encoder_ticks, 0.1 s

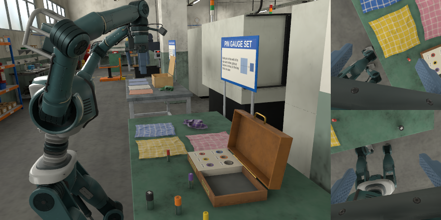R joints 157 34 -121 89 -38 105 -134, 372 -190 536, 0 0 -100, 0 -100 0, 110. L joints 153 52 -114 94 -63 116 -88, 382 326 523, 12 17 -98, 82 -57 0, 110. Torso joints 436. Base. Camera 319 -1172 634, 13 96 -26, 99 -15 -5
3833,2436,674,3058,1610,3242,527,110,3792,2639,750,3122,1327,3362,1052,110,436,0,0,2048

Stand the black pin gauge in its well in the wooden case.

3834,2438,674,3061,1610,3242,528,110,3793,2639,751,3124,1328,3363,1054,110,436,44,10,2050
